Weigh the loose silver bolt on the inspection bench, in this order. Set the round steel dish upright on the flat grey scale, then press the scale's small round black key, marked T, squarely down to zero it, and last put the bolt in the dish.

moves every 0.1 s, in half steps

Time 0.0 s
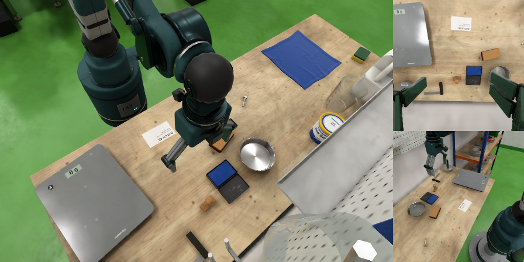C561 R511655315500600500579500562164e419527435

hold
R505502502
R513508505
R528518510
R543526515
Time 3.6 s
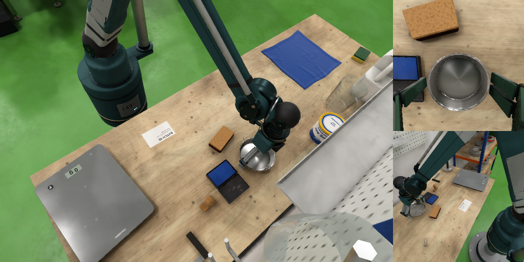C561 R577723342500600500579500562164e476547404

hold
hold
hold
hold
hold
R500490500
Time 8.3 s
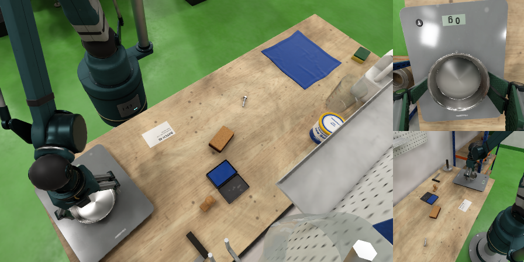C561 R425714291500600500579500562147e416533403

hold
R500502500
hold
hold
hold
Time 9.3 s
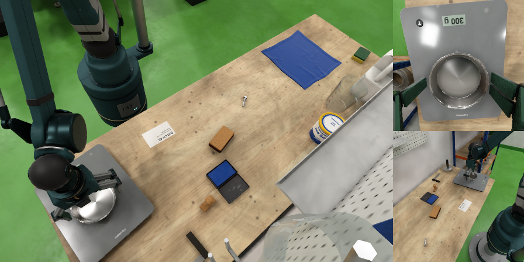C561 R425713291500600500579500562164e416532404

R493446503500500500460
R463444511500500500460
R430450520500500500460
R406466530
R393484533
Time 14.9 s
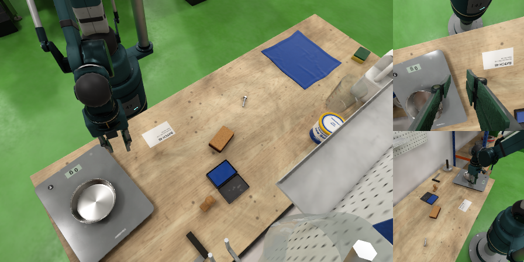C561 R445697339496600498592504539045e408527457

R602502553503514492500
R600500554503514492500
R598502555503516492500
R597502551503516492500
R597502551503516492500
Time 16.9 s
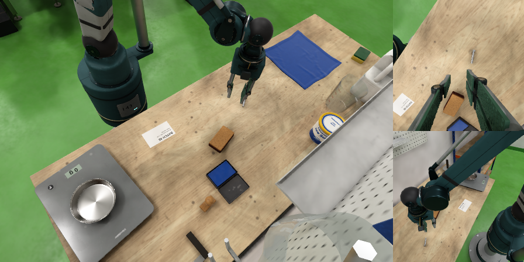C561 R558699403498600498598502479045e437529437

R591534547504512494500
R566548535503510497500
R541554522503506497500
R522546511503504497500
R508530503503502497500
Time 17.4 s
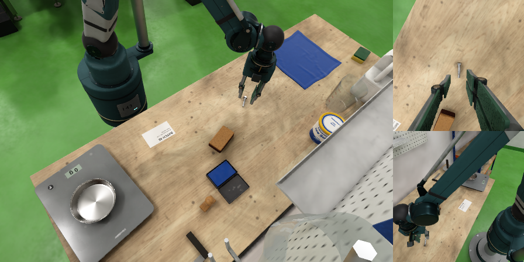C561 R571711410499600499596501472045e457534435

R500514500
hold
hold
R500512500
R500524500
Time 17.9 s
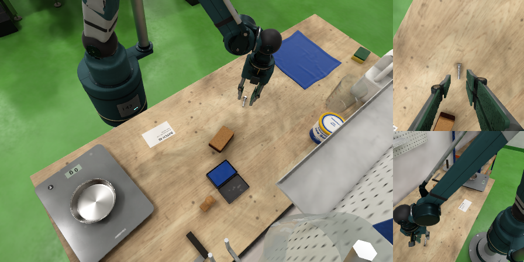C561 R571714410500600500596500472045e459534434

R500538500500502500500
R500546500
R501540502
R501524502
R498510501
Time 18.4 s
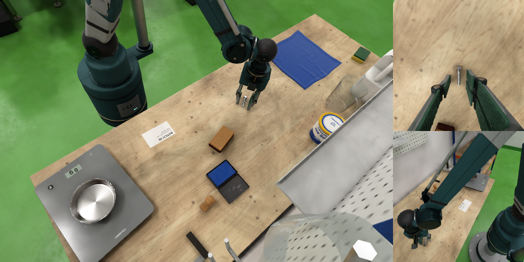C561 R571723410500600500596500471045e467537432

hold
R500500500
R500500500500502500460
R500500500500502500460
R500500500500500500460
hold
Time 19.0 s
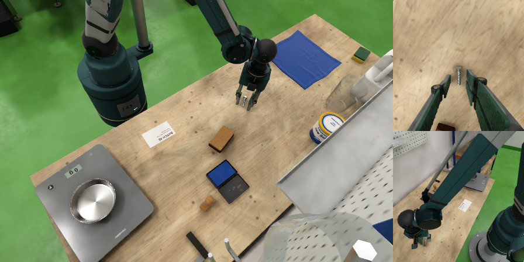C561 R571723410500600500596500471045e467538432

hold
R500500500500500500467
hold
hold
hold
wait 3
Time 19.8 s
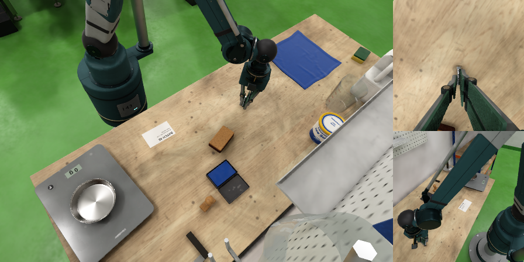C561 R571723410500600500596500471008e467538432

R500490500
R500476500
R497454497
R491438493
R475422482
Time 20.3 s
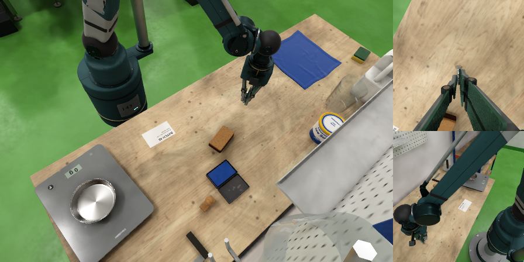C561 R570712409500600500596500471008e459534434

R458418465
R433432447
R416454433
R407474426
R404490423
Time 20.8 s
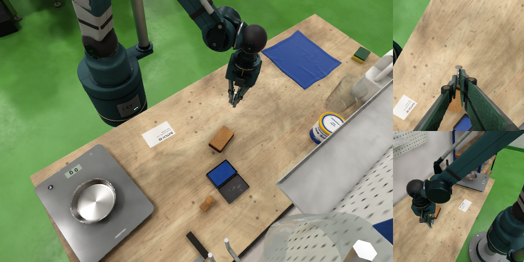C561 R552698394501600502596499471008e434528436

R404500423
R403502421
R404502423
R404500423
R402500424
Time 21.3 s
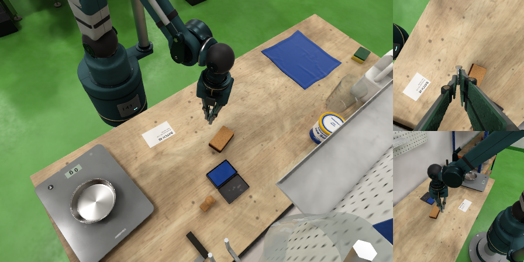C561 R524697370502600502596499471008e421527439

R401502422
R404502423
R404502423
R402500424
R401500422
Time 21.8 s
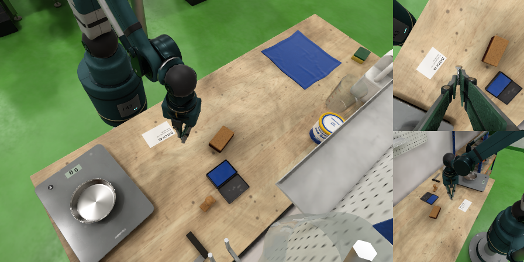C561 R500697351503600502596498471008e415527441

R401500422
R404502423
R404502423
R403502421
R404500423
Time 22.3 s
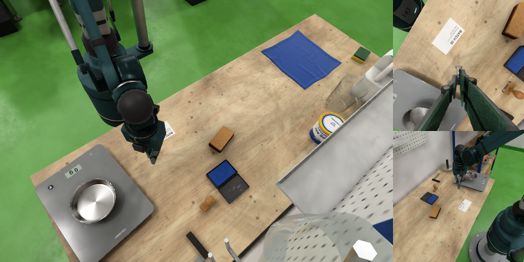C561 R474698329503600502596498471008e416527438

R404500423
R402500424
R404502423
R403502421
R404502423
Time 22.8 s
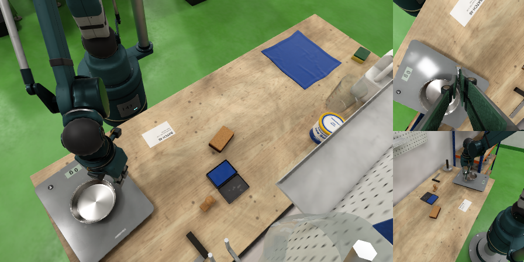C561 R445697306502600501596498471008e416528427

R407504426
R411510431
R426516440
R442520454
R465522473
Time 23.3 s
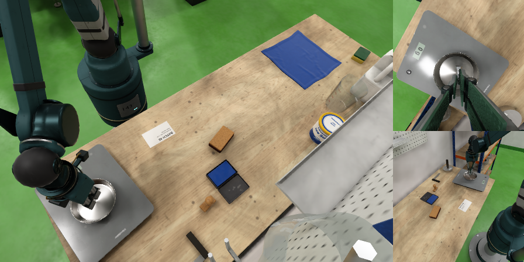C561 R426701290501600501596499471008e415530413

R485520489
R497512497
hold
hold
R500510500
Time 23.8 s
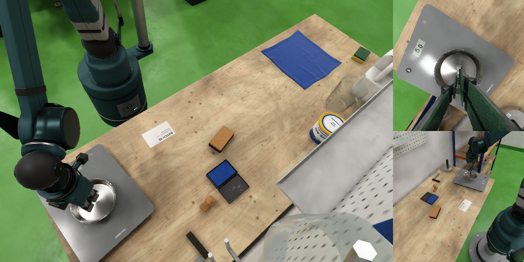C561 R425704289500600500596500471008e415531410

R500520500
R499530498
R500532500
R500528500
R500520500500500500526
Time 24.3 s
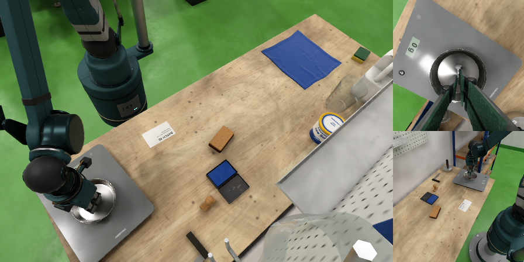C561 R425711289500600500596500471008e416532404

R500512500
hold
hold
hold
hold
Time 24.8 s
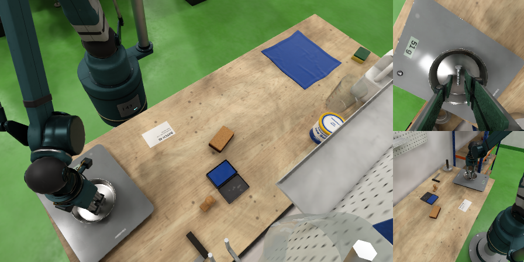C561 R425712289500600500596500471035e416533403

hold
hold
R500492500
R500480500
R500460500
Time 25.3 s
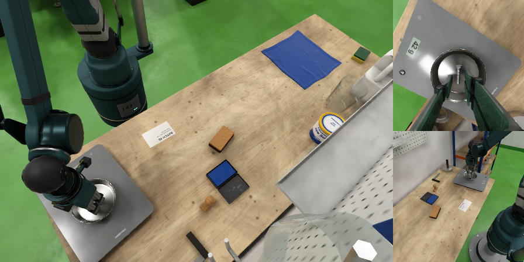C561 R425709289500600500596500471035e416532404

R499442503
R499424509
R498410516500500500540
R498408531500500500540
R496414543500500500540
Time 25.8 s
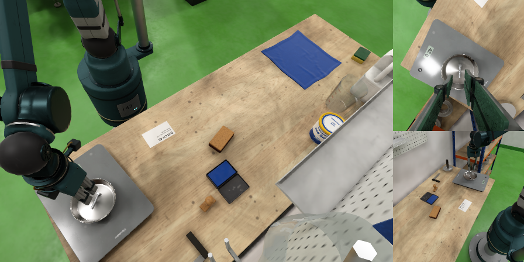C561 R424686294500600500596500471036e414528424

R496428543500500500540
R497446536500500500537
R497466525
R498480516500500500500
hold
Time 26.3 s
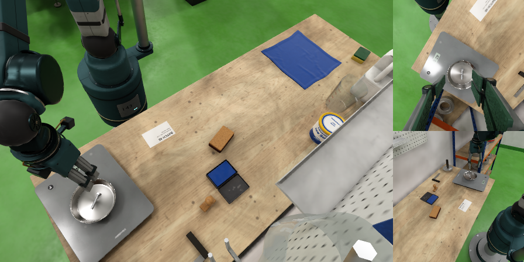C561 R423675302500600500596500471080e413527442

hold
hold
hold
hold
hold
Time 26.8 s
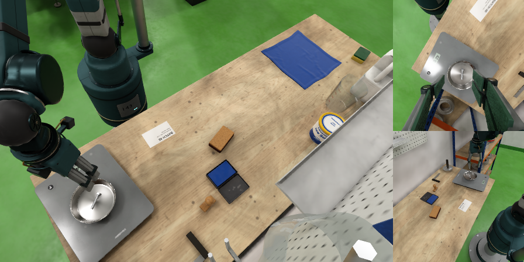C561 R423675302500600500596500471080e413527442

hold
hold
hold
hold
hold
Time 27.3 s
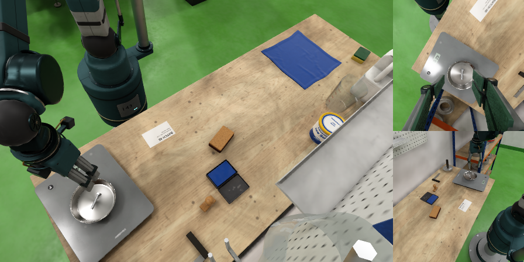C561 R423675301500600500596500471080e413527442

done
